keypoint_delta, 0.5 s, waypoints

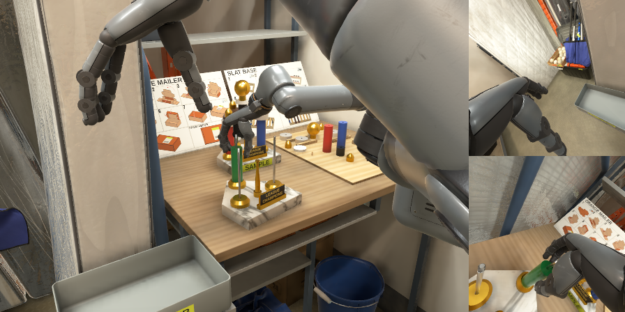R -4 365 941, -4 100 0, -81 -3 58, 47, tips 16 15 124, 26 78 125, 6 78 124, -13 40 66. L -98 101 412, 1 100 1, 100 -1 6, 96, tips 17 13 122, 29 -106 123, 6 -107 125, -18 -107 121. Base. Camera 509, -1 38 93, 100 3 0

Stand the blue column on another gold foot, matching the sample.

R518452515503501497496500503t500499500i500501500m500500500r500500500 L500500500
